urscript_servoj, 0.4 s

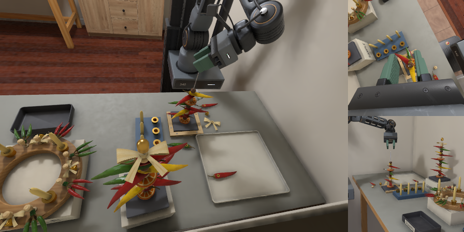R joints -5 9 97 -42 92 -66, 443 -94 1120, -17 -68 -71, -97 25 0, 32. Torso joints 440. Base. Camera 854 -262 1392, -59 18 -78, 13 98 13
servoj([-0.0807, 0.1490, 1.6888, -0.7277, 1.6026, -1.1441])
rq_move(168)
set_torso([0.440])
set_base([0.000, 0.000, 0.0000])

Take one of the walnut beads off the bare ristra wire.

servoj([-0.0807, 0.1558, 1.7114, -0.7265, 1.5821, -1.1241])
set_base([0.000, 0.000, 0.0001])
